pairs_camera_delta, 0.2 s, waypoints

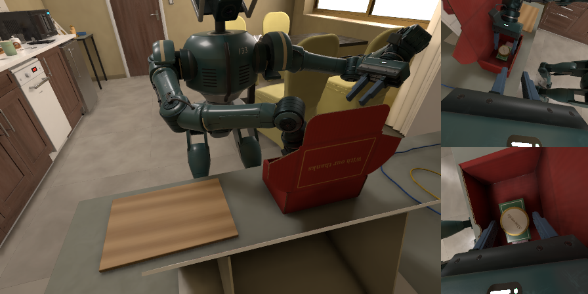R 240 72 602, 43 68 59, 23 55 -81, 74. L 380 -136 616, -67 74 8, -40 -45 80, 30. Base. Camera 1241, -4 -82 -56

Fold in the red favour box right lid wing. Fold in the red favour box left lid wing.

R: position x=+0 y=-7 z=-5 | L: position x=+1 y=+3 z=-3 rotation rx=+1.0 ry=+1.4 rz=-1.2 | base forward=+0 left=+0 turn_left=+0.0
